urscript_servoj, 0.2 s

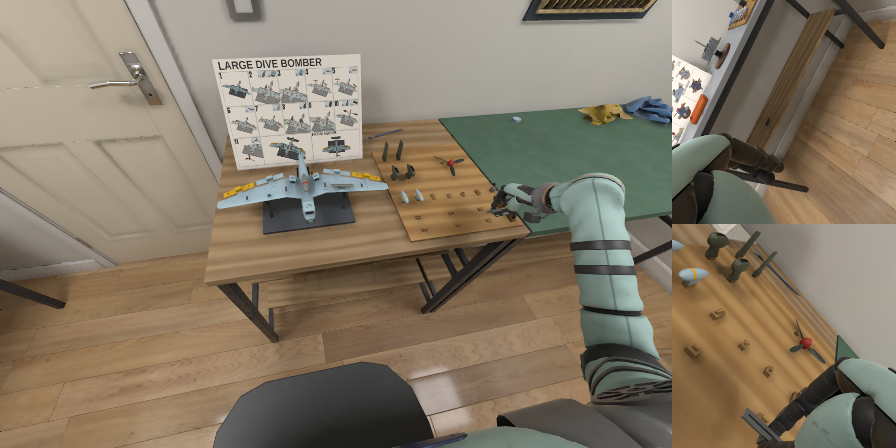R joints 9 45 28 100 77 -90 17, 463 -518 875, 9 0 -100, 100 -1 9, 0, tips 12 30 105, 14 47 106, 6 37 54. L joints -67 67 50 138 81 -109 129, 147 555 903, -21 -1 -98, -15 -99 4, 81, tips 13 10 103, 18 -89 104, 3 -90 105. Torso joints 223. Base. Camera 147 -15 1338, 59 -13 -80, -18 -98 3
servoj([0.1562, 0.7794, 0.4947, 1.7538, 1.3468, -1.5662, 0.3015]) # right
rq_move(255) # right
set_thumb([0.012, 0.030, 0.105]) # right
set_index([0.014, 0.047, 0.106]) # right
set_middle([0.006, 0.037, 0.054]) # right
servoj([-1.1644, 1.1671, 0.8785, 2.4101, 1.4050, -1.8993, 2.2574]) # left
rq_move(0) # left
set_thumb([0.013, 0.010, 0.103]) # left
set_index([0.018, -0.089, 0.104]) # left
set_middle([0.003, -0.090, 0.105]) # left
set_torso([0.223])
set_base([0.000, 0.000, 0.0000])

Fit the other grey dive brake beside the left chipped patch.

servoj([0.1621, 0.7757, 0.4430, 1.8382, 1.3116, -1.5965, 0.4091]) # right
set_thumb([0.013, 0.041, 0.101]) # right
set_index([0.015, 0.036, 0.102]) # right
set_middle([0.006, 0.037, 0.053]) # right
set_base([0.000, 0.000, -0.0001])
